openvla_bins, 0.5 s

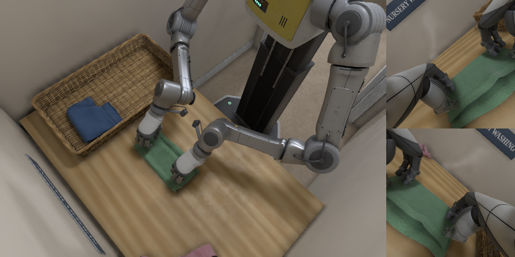R -162 47 1151, -7 47 88, -64 66 -40, 21, tips 15 32 135, 25 69 136, 7 69 136, -11 69 131. L -40 161 1101, -7 46 88, 78 -52 34, 22, tips 15 -31 134, 25 -69 135, 7 -70 135, -11 -70 132. Base. Camera 1089, 6 -46 -89

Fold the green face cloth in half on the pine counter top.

124 130 121 130 128 126 92 127 121 127 128 135 128 128 135 127 128 135 128 122 130 121 129 131 129 94 127 134 128 128 120 128 128 122 128 128 121 128 128 128 128
